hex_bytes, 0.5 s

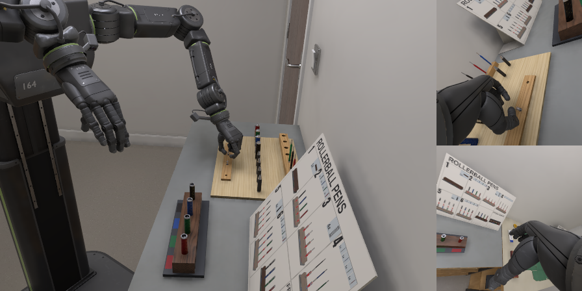R -187 267 543, 0 100 0, 81 0 -58, 81, tips 13 -10 103, 18 89 104, 3 90 105, -11 90 102, -24 88 86. L 45 570 1013, 0 100 0, -72 0 70, 7, tips 14 -25 90, 15 -54 92, 6 -37 62, -8 -34 55, -18 -33 50. Base. Camera 616, 1 46 89, 100 -2 0

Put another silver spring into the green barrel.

8008008008008008000008008008008008008008008008008008008008008008007F280593F800800800E78800800800800800800800800800800800800800800800800800800
